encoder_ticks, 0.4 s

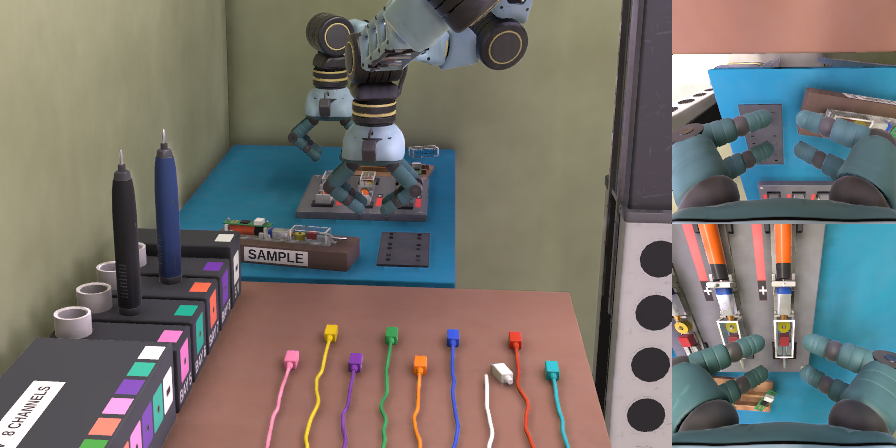R joints 5 15 -24 101 16 -99 27, 396 -172 53, 0 0 -100, 100 -1 0, 32, tips 18 -24 109, 19 24 109, -19 24 109, -19 -24 109. L joints 54 61 -99 124 -129 69 70, 302 207 74, 0 0 -100, 100 -3 0, 20, tips 18 18 109, 19 -19 109, -19 -18 109, -19 18 109. Torso joints 876. Base. Camera 222 1682 526, 8 -95 -30, -100 -9 0
2102,2223,1778,3199,2232,922,2351,32,18,-24,109,19,24,109,-19,24,109,-19,-24,109,2666,2746,924,3461,584,2828,2844,20,18,18,109,19,-19,109,-19,-18,109,-19,18,109,876,0,0,2048

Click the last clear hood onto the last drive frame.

2110,2225,1784,3234,2240,879,2356,32,18,-24,109,19,25,109,-19,25,109,-19,-24,109,2666,2746,924,3461,583,2828,2844,20,19,19,109,19,-18,109,-19,-17,109,-19,18,109,876,0,0,2048
